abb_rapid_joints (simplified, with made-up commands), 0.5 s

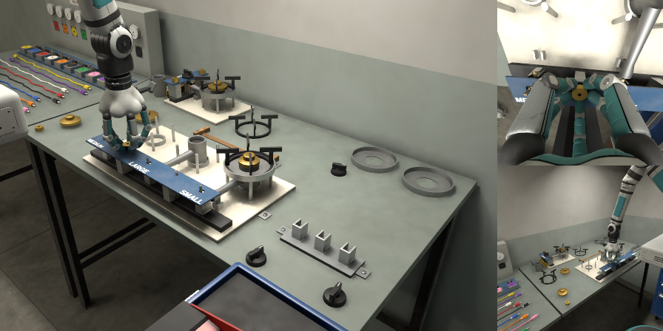R joints -6 33 131 0 16 145, 433 39 85, 0 0 -100, -75 -66 0, 26, tips 0 -21 146, 20 -6 146, 12 16 146, -13 17 145, -20 -7 147. Torso joints 787. Base. Camera -88 -809 589, 65 56 -51, 66 -75 0
MoveAbsJ [-5.8,33.4,130.8,-0.2,15.9,144.7], v10, fine, tool0;
g_MoveTo 25.6;
Set_thumb [0.0,-20.9,146.4];
Set_index [20.0,-6.0,146.1];
Set_middle [11.9,16.4,146.1];
Set_ring [-13.0,16.8,145.4];
Set_little [-20.0,-6.5,146.8];
Set_torso [787.1];
Set_base [0.0,0.0,0.0];

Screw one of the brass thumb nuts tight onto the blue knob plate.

MoveAbsJ [-5.8,33.2,131.0,0.3,15.7,82.8], v10, fine, tool0;
g_MoveTo 33.2;
Set_thumb [0.0,-24.7,146.5];
Set_index [23.1,-7.3,146.2];
Set_middle [13.7,18.7,146.2];
Set_ring [-14.8,20.1,146.6];
Set_little [-24.0,-7.7,147.2];
